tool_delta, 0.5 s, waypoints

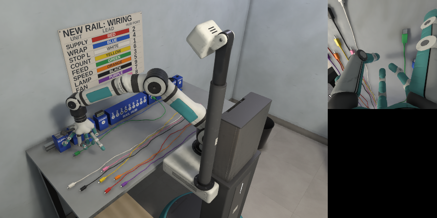R -390 885 947, 10 99 -12, 26 9 96, 33, tips 0 -25 146, 113 -37 129, 14 20 146, -14 19 146, -110 -36 132. Base. Camera 969, 0 57 82, 100 -1 0

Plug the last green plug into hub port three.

R539506486500513431500t500500500m500500500r500500500l497499496 B500500500
